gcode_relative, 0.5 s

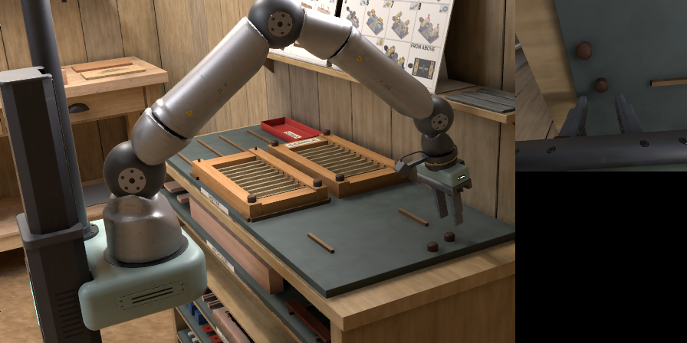R 636 -177 75, 20 0 -98, 0 100 0, 36. Base. Camera -213 -1183 640, 37 87 -33, 91 -41 -8

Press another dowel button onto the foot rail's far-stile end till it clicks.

G91 G1 X-0.4 Y0.5 Z-30.2 A0.0 B0.0 C0.6 S36.0
